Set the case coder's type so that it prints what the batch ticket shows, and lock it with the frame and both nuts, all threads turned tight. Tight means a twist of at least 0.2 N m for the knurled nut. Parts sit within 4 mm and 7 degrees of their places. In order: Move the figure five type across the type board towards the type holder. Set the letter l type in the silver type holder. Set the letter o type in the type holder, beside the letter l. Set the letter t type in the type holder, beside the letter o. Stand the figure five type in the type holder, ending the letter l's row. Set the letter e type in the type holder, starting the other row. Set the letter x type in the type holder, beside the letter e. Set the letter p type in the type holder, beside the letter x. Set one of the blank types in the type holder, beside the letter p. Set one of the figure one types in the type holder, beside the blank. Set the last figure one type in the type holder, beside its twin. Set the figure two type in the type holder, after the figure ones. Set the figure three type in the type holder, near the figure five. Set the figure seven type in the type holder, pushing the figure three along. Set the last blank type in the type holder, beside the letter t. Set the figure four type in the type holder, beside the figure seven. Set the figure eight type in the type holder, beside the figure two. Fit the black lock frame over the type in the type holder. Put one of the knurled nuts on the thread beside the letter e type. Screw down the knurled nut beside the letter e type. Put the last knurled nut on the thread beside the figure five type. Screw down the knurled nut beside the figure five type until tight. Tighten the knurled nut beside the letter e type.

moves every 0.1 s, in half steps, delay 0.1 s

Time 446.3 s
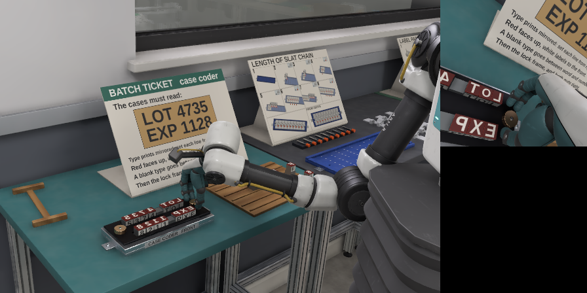C523 R490645523500600500453500588032t514524624i524570625m507570625r490541562l478539557e578618489

R505432489500510500500r500500502
R511416483500510500500
R517412479500510500500r500500502l501500501
R520412478500510500500
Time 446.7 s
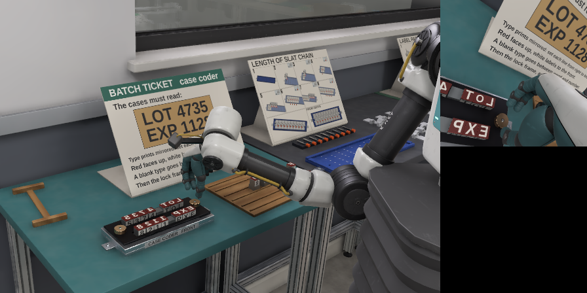C523 R491632521499600499458500591031t514524624i524569625m507570625r490541564l478539559e573616486

R520424478500510500500
R517436479500510500500
R512460486
R506480492501504498500r500500501
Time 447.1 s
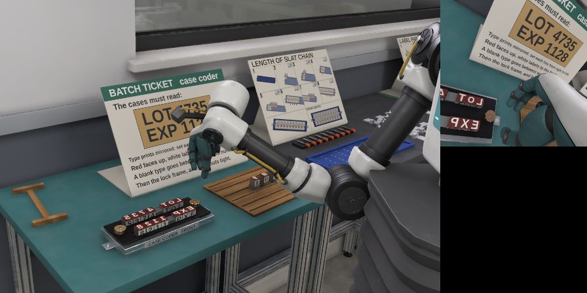C523 R494619517499600500465500594031t514524624i524569625m507570625r490541565l479539559e569613481

hold
hold
R503496499
hold
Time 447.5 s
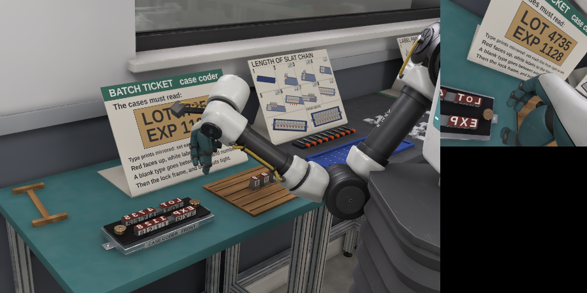C523 R494618517500600500466500594031t514524624i524569625m507570625r490541566l479539559e569613481

hold
hold
hold
hold
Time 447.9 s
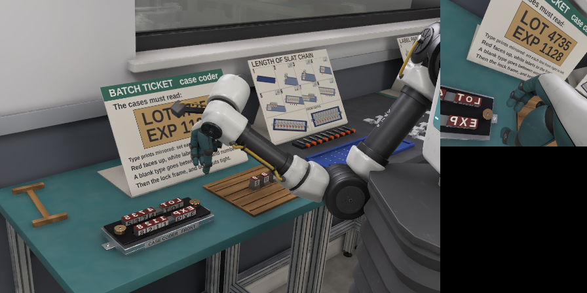C523 R494618517500600500466500594031t514524624i524569625m507570625r490541566l479539559e569613481

hold
hold
hold
hold
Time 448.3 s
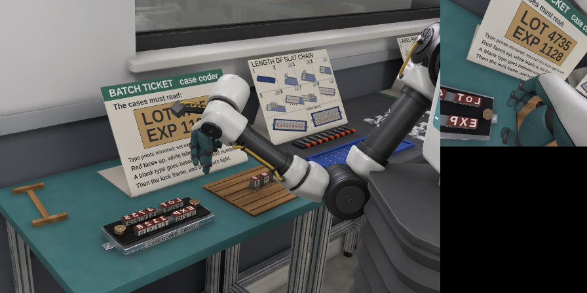C523 R494618517500600500466500594031t514524624i524569625m507570625r490541566l479539559e569613481

done
